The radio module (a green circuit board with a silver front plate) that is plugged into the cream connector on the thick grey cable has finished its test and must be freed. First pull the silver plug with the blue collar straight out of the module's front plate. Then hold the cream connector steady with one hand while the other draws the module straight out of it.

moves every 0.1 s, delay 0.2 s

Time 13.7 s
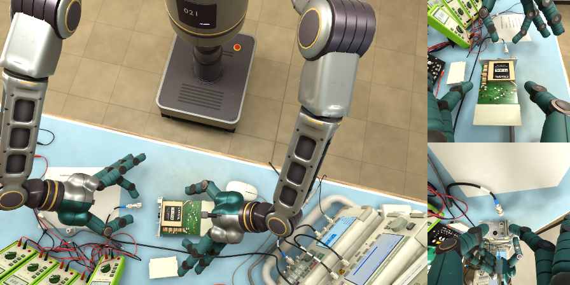C577 R432745254565576489517499599063t500454732i537662708m500545735r463664706e414630358 L484745244427568500505505600140t500585732i537336707m500417735r463336707e559616331

R527483496t500481500m500518500 L526492499501501503500t500499500m500503500
R527488495t500481500m500518500 L526496499502500503500t500496500m500505500
R529492494t500482500m500517500 L522497499m500504500
R528495494 L516498500501500501500t500492500i500503503m500513500r500501501
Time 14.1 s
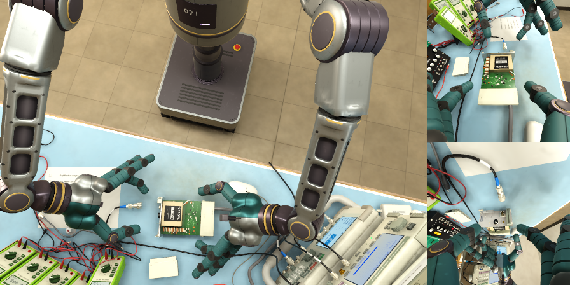C577 R443738251565575489518500598107t500431732i537662708m500567735r463664706e419623357 L496742243424565502505503600137t500585732i537336707m500419735r463336707e565619332

R527497495499500499500 L509498501t500501500i500499500m500501500r500499499
R523499496 L504498501t500495500i500502502m500509500r500501500
R519500497 Lt500501500i500499499m500495500r500499499
R514499498499500499500 Lr500496496
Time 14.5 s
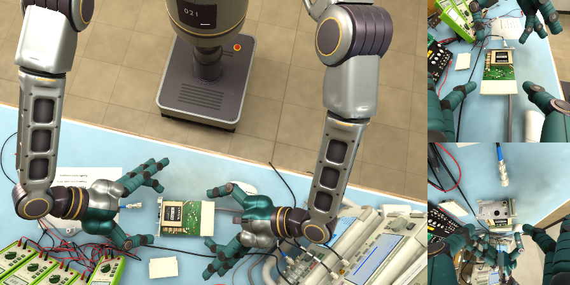C577 R454738248565575489517500598130t500420732i537662708m500578735r463664706e425623356 L501743242424564503505502600127t500581732i537337708m500426735r463338709e568621332

R508498500 L499498502500500500500r500494494
R503498501 L499498502
Lr500495495
R499498502 Lm500499500
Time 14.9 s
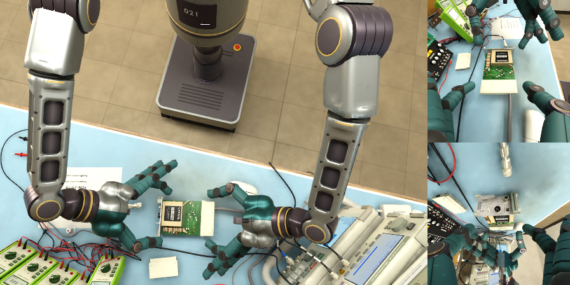C577 R459738247566574488517500599130t500420732i537662708m500578735r463664706e427624356 L501743242423564503505502600130t500581732i537338709m500422735r463340710e568621332

hold
Lr500494494
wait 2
L499497502
hold
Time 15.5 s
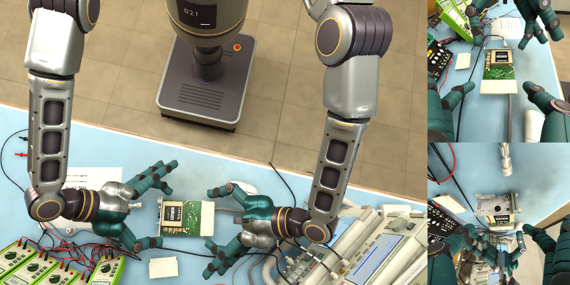C577 R459738246566574488517500598130t500420732i537662708m500578735r463664706e427624356 L501743242423564503505502600131t500581732i537338709m500422735r463340710e568621332

hold
hold
R502501502 L499499502
R505504502 L498501502
R510510501500500501500 L497505501
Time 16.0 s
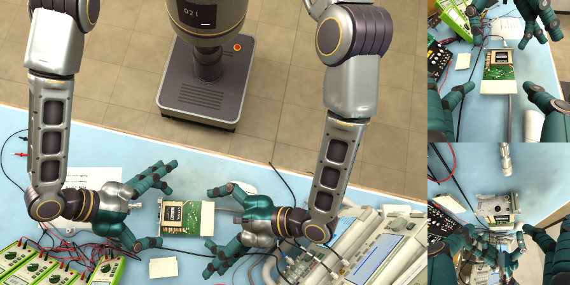C577 R459738246566574488517500598130t500420732i537662708m500578735r463664706e427624355 L501742242423564503505502600131t500581732i537338709m500422735r463340710e568621332

R511515501 L496507501500500499500
R512519502501500502500 L495508501501500498500
R509519501 L495507501
R507518501500501502500 L496506501
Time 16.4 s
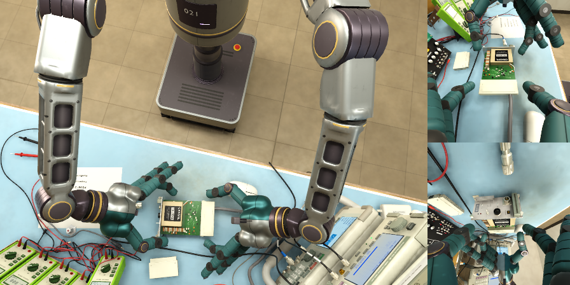C577 R464745246565576489517500599130t500420732i537662708m500578735r463664706e430629355 L499746242424565504505501600131t500581732i537338709m500422735r463340710e566624331

R504518502t500505500i500502498m500498500 L498507502500499499500
R504515502499500501500t500510500m500492500 L498506502
R501513503500500501500t500501500m500488500 L498505502500500499500t500497500i500498498m500503500r500496496
R500510503500501501500t500498500m500488500 L499502501500500499500t500492500m500508500
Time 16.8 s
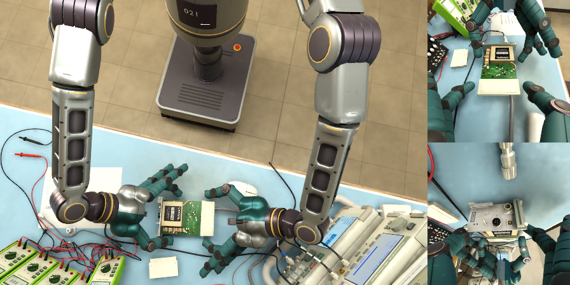C577 R466753246563577489517500599125t500423732i537662709m500575735r463664706e432635354 L498750242425566504505500600131t500581732i537338709m500422735r463340710e565626331

R499507504m500488500 L499500501t500488500m500512500r500496496
Rm500496500 Lm500512500
Rt500514500i500500499m500482498r500496504 Lt500494500m500512500
Rt500530498i500496503m500462493r500491507 Lt500507500m500501500
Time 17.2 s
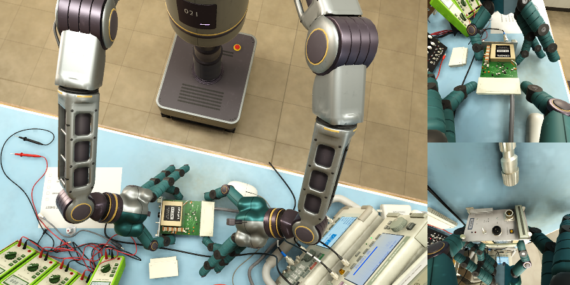C577 R467757246562577489517500598117t500420732i537661709m500565735r463664706e432637354 L498751242425566504505500600112t500571732i537339709m500431735r463341711e564627331

Rt500541495i500492507m500445485r500490508 Lt500494500i500500499m500520498r500497497
Rt500532496i500492506m500445485r500490508 L500499503t500478498i500504503m500542493r500502501
Rt500535494i500493505m500438481r500490507 Lt500465495i500508507m500558485r500506505
Ri500493505r500489507 Li500508506m500555486r500508506
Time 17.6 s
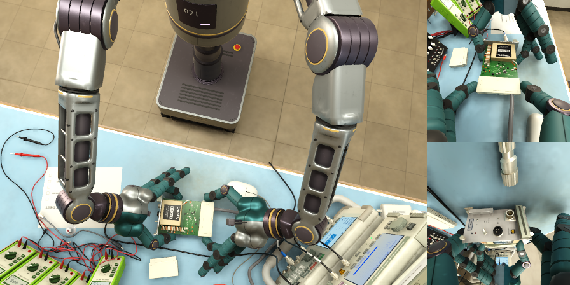C577 R467757246562578491516499599102t500433731i537651718m500563734r463654715e432638354 L498751242425566504505500600108t500571732i537344714m500435735r463344714e564627331

Ri500492505r500489507 Lt500462493i500507505m500560483r500506504
R498497501i500493504m500439482r500489507 Li500507505r500505503
Ri500494503r500489506 Li500508505r500501501
Ri500493504r500489506 Li500507504
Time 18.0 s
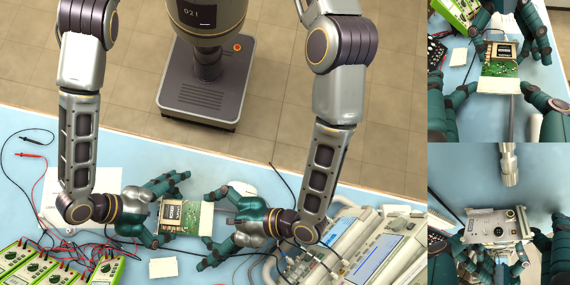C577 R467757246562578491516499599101t500434731i537640725m500563734r463640724e432639354 L498751242425566503505501600106t500570732i537354721m500435734r463360725e564627331

Ri500492504r500489506
Li500506504r500498498
Rt500532495i500495502r500495503 Li500507504
Ri500494503
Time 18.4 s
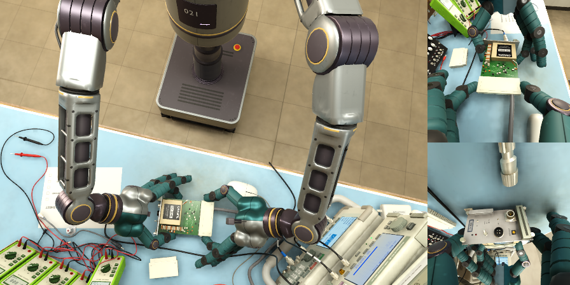C577 R467757246562578491516498599100t500434731i537633729m500563734r463627731e432639354 L498751242425566503506501600106t500570732i537362726m500435734r463360725e564627331

R496497500498502500500 Li500502501
R494497500i500494503r500499500 Li500502501
R491497500
R488497500
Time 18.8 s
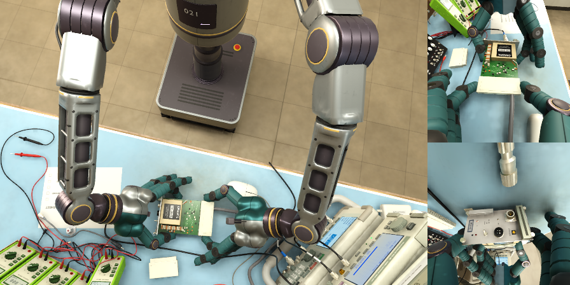C577 R466757247562578492516498599100t500434731i537630730m500563735r463624733e432640354 L498751242425566503506501600106t500570732i537367729m500435734r463366729e564627331

R485497500
R483497501
R481498501t500533495i500496501
R479498501
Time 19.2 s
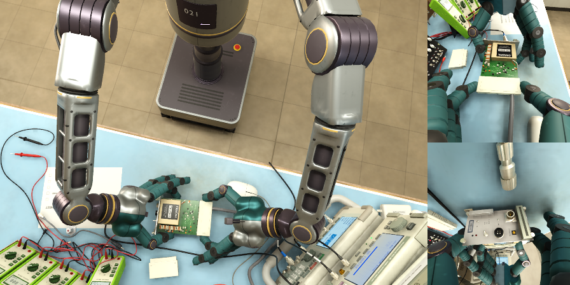C577 R464757247563578492516497599099t500435731i537628731m500563735r463624732e431641354 L496751242425566503506501600106t500570732i537369730m500435734r463366729e564627331

R479497501
R488498502
R491498502
R493498502
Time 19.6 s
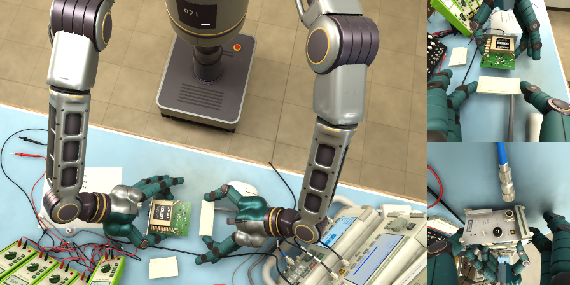C577 R458756246562577490518498598099t500433732i537627731m500561735r463624732e427641355 L498751242425566503505500600106t500570732i537369730m500435734r463366729e564627331

R496498502
hold
Rm500442483
hold
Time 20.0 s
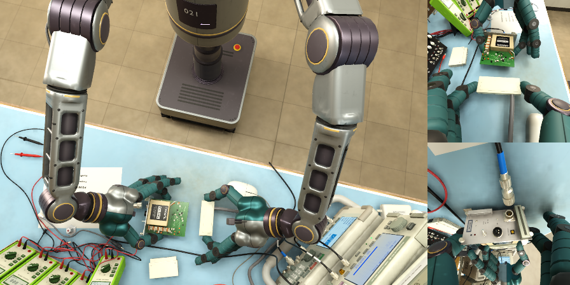C577 R456756246562577490519498598099t500433732i537627731m500561735r463624732e426641355 L498751242425566504505500600106t500570732i537369730m500435734r463366729e564627331

Rt500527496i500498501m500455489 L499498501500500499500
Rt500509499i500499500m500484498 L499499502499500497500
Rt500499500i500499500m500501500 L499499502498500495500
Rt500499500i500499500m500501500 L498500503497500492500
Rt500499500i500500501m500501500 L497502502497500490500
Rt500498501m500501500 L497504502497500488500
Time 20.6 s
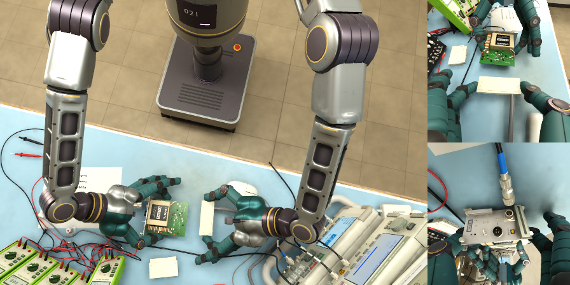C577 R456757246562578490519498598103t500432732i537627730m500563735r463624732e426641355 L498752242429570502504501600106t500570732i537369730m500435734r463366729e562622331

Rt500492501i500505498m500506500r500507497 L498503502497500488500
R499499503t500479501i500511494m500517500r500522488 L498503503497500489500
Rt500473499i500531480m500519499r500526485 L499502502497500489500t500472496i500501500m500546490r500493496
Rt500482499m500512499r500524485 L498501502498500492500t500490500m500516499r500498499
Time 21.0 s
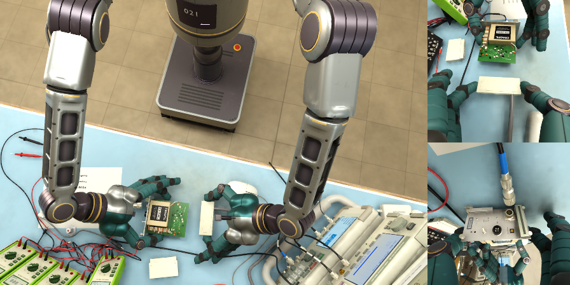C577 R456756246562578490518499598113t500426733i537630730m500567735r463628731e426641355 L498755242440580498504505600106t500570732i537369730m500435734r463366729e555613332

Rt500494499i500522483r500518486 L498499501498501494500t500501500i500499500m500499500r500501500
Rt500502499i500510492m500501500r500512490 Lt500501500m500499500r500502501
Rt500504499r500506494 Lt500501500m500499500
Rt500504500r500506494 L500498502t500502500m500499500
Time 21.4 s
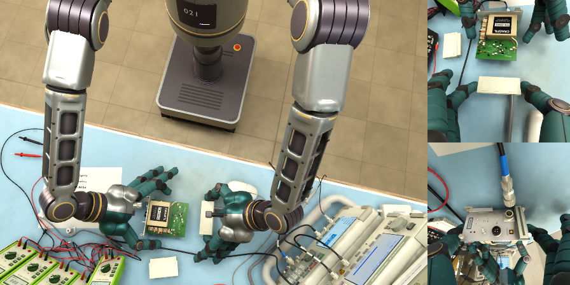C577 R456757246562578489518500598149t500405732i537661709m500582734r463657713e426640355 L498757242448585496505508600110t500571732i537368730m500433735r463368731e550609332

Rt500504500r500506494 Lt500505500i500490494m500494500r500487492
Rt500504500 Lt500512500i500484490m500488500r500484490
Rt500505500r500511491 Lt500515500i500483489m500484500r500479486
R500497503t500504500 Lt500513500i500484489m500487500r500475481
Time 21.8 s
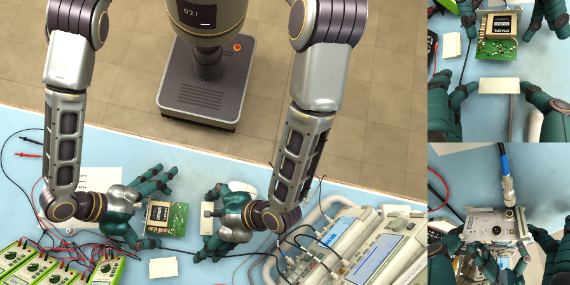C577 R456757246562578489518500598144t500410732i537664707m500583734r463656714e426640355 L498757242449586496505508600118t500575732i537363727m500429735r463366729e550609332

R501497504r500506494 Li500486489r500482486
L500498502t500503500i500488490r500489491
Rr500501499 Li500491492r500490491
Rr500504496 Lr500494494
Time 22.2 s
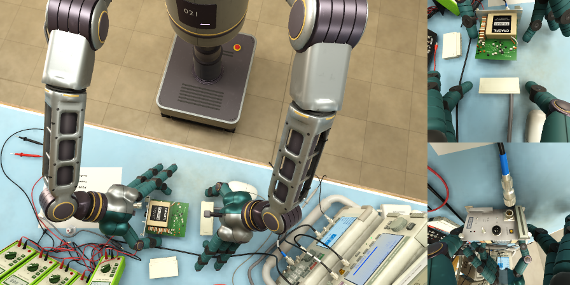C577 R456757247562578489518500598141t500414732i537664707m500583734r463662709e426639355 L498757242449586496505508600146t500589732i537343713m500414735r463344714e550609332

R499498502r500504496 Lr500494494
R499495502r500506495 L500495501500500501500r500494494
R499489503500500499500r500504496 L500489502500500502500r500494494
R499479503r500506494 L501480502500500504500
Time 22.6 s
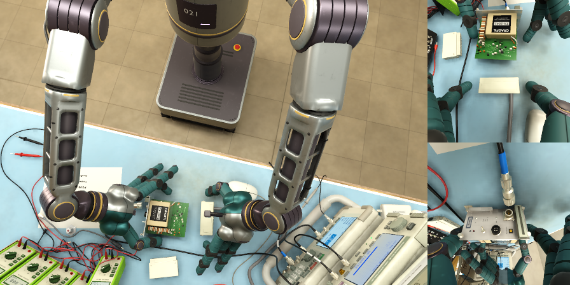C577 R456757247562578489518500598140t500414732i537664707m500583734r463659712e426639355 L498756243448586496505508600147t500589732i537336707m500414735r463342712e551609332

R498470504500500498500 L501472503500500507500r500494494
R496464505499500498500r500504496 L503467505499501508500r500493494
R493463506500500498500r500504496 L505464506499501509500r500493494
R491462507500499497500r500504496 L504463508500501510500
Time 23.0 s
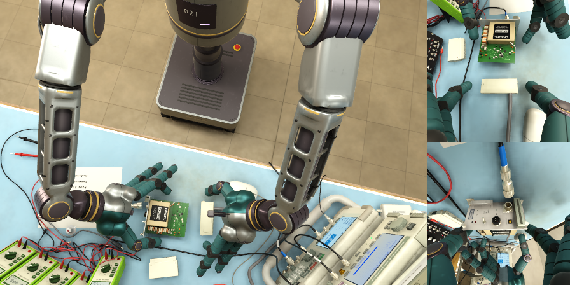C577 R456748247564576488518500598140t500414732i537664707m500583734r463659711e425628355 L498748243443582496505509600147t500589732i537336707m500414735r463343713e557603334

R488464508500499497500r500504496e493491502 L506465508501501509500r500497497e518497504
R486467509500499497500r500504496 L506467510501501509500e517497504
R485470510500499497500r500504496 L507469512500501509500r500497497e519497505
R485475510r500508493 L507475512500501508500e517500504
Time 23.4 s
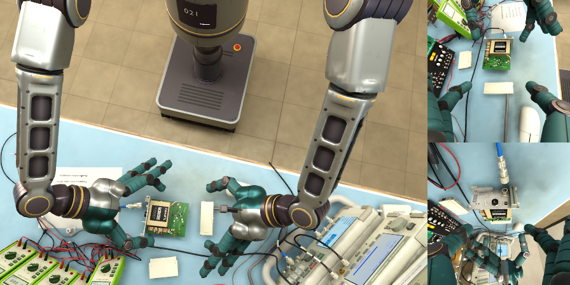C577 R452735249566574488518500598140t500414732i537664707m500583734r463657713e423619357 L500735245434575496505510599147t500589732i537336707m500414735r463338709e565598337

R488483509501500498500 L506481509501501506500r500495495
R493489505 L502488506501501504500
Rr500506494 L501495503
R499498502 Lr500495495
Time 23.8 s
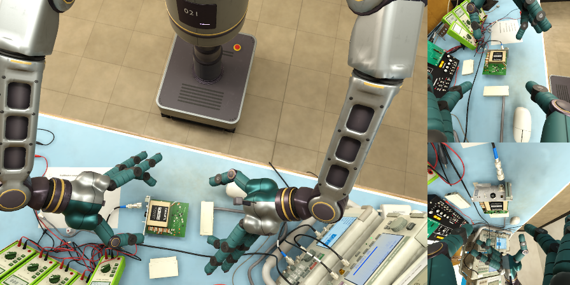C577 R447724252568572487518500598140t500414732i537664707m500583734r463660710e419611359 L503724250427568496504511599147t500589732i537336707m500414735r463339710e573593341

hold
Rr500506494
Rr500506494
hold
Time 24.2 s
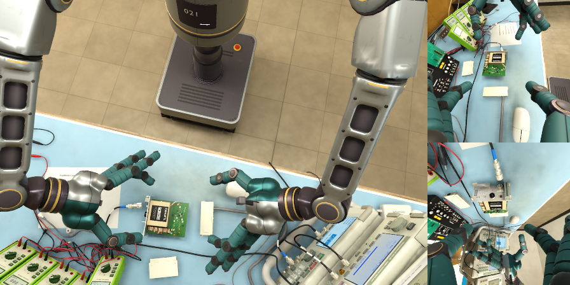C577 R446724252568572488518499598140t500414732i537664707m500583734r463659711e419611359 L503724250426567497505510599147t500589732i537336707m500414735r463339710e573594340

hold
hold
hold
hold
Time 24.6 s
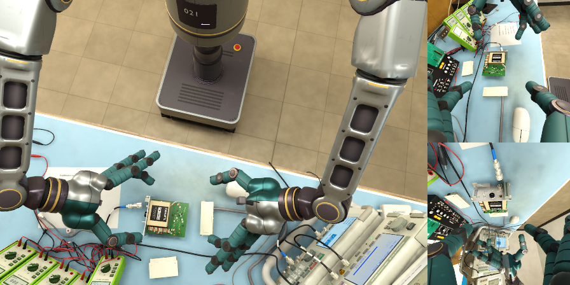C577 R446724252568572488518499598140t500414732i537664707m500583734r463660711e419611359 L503724250426567497505510599147t500589732i537336707m500414735r463339710e573594340

hold
hold
hold
hold
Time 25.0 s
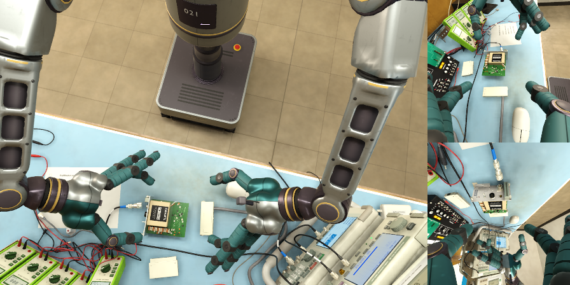C577 R446724252568572488518499598140t500414732i537664707m500583734r463660711e419611359 L503724250426567497505510599147t500589732i537336707m500414735r463339710e573594340

done
